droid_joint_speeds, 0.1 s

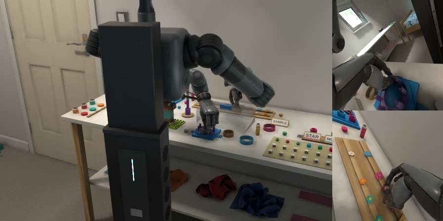R joints 21 44 -32 92 42 -53 11, 620 -260 20, -2 -1 -100, 93 36 -2, 2, tips 16 32 108, 25 56 110, 6 45 63, -14 43 56. L joints 73 14 -92 97 117 -45 -66, 243 -193 39, -19 -11 -98, 77 60 -22, 0, tips 17 -36 124, 24 -55 125, 6 -45 63, -14 -43 56. Torso joints 650. Base. Camera -1179 -463 725, 88 29 -38, 30 -95 -3

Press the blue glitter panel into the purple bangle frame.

[0.00, 0.00, 0.00, 0.00, 0.00, 0.00, 0.00, 0.95, -0.001, -0.011, 0.001, 0.000, 0.010, 0.001, 0.000, 0.000, 0.000, 0.000, 0.000, 0.000, 0.00, 0.00, 0.00, 0.00, 0.00, 0.00, 0.00, 1.00, 0.000, 0.000, 0.000, 0.000, 0.000, 0.000, 0.000, 0.000, 0.000, 0.000, 0.000, 0.000, 0.000, 0.000, 0.000, 0.00]
